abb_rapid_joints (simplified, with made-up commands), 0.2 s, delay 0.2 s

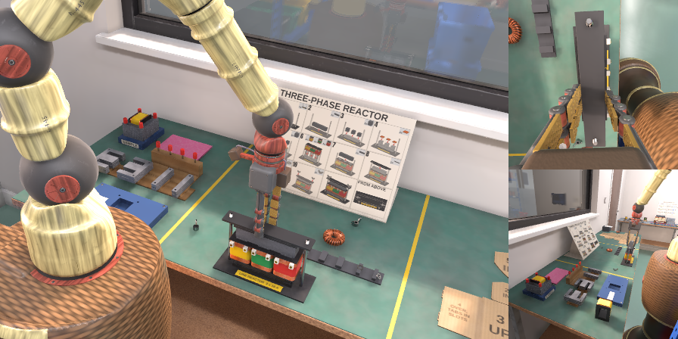R joints 40 -8 48 107 1 33 47, 343 -262 155, 1 0 -100, -100 -4 -1, 37. Torso joints 257. Base. Camera -445 -601 878, 75 35 -56, 46 -89 6
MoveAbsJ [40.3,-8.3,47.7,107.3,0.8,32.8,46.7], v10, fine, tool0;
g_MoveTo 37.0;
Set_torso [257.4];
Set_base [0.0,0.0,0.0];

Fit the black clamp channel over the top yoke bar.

MoveAbsJ [40.4,-7.8,48.2,107.2,0.7,31.9,46.7], v20, fine, tool0;
g_MoveTo 0.0;
Set_base [0.1,0.0,0.0];
